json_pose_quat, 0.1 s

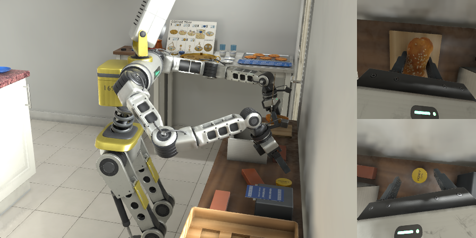R 614 -321 93, 57 15 -81, 25 -97 0, 86. L 643 219 50, 34 -8 -94, -26 -97 -1, 48. Base. Camera 448 -1672 732, -14 93 -35, 99 15 2
{"right": {"position": [0.614, -0.321, 0.093], "rotation": [0.041, -0.943, -0.122, -0.307], "gripper": 0.086}, "left": {"position": [0.643, 0.219, 0.050], "rotation": [0.019, 0.976, -0.128, 0.177], "gripper": 0.048}, "base": [0.000, 0.000, 0.000]}

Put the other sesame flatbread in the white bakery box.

{"left": {"position": [0.643, 0.219, 0.075], "gripper": 0.044}}
